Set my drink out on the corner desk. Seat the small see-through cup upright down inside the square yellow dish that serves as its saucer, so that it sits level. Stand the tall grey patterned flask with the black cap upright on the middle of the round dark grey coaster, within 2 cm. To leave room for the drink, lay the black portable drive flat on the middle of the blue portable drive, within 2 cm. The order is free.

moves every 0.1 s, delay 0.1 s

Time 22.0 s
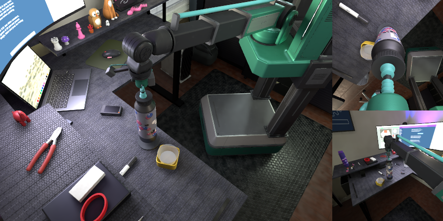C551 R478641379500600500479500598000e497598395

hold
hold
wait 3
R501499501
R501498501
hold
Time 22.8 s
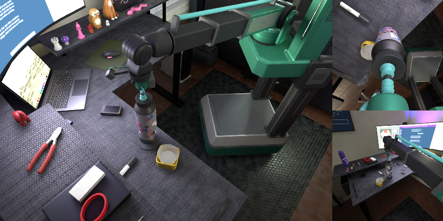C551 R478641378500600500478500597000e496599394

hold
hold
R500508500
R500515500
R500514500
R500509500
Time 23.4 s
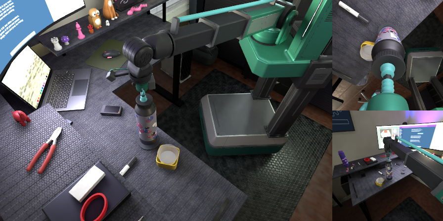C551 R478644378500600500478500597000e497601394

hold
hold
hold
R501504500500500500530
hold
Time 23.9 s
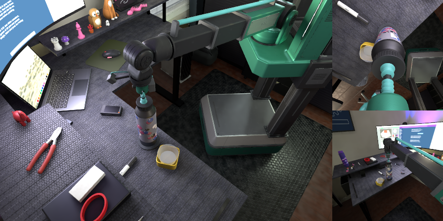C551 R478646378500600500478500597000e497603394

hold
hold
hold
hold
R499499500499500501500
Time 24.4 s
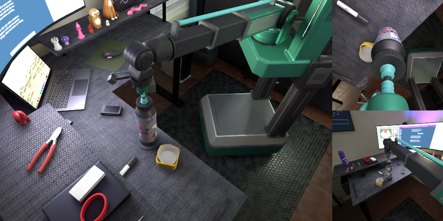C551 R478646378500600500478500597040e497604394

R499494500497500503500
R501488502495500506500
R503480503492500509500
R508477506490500512500
R512477511488500513500
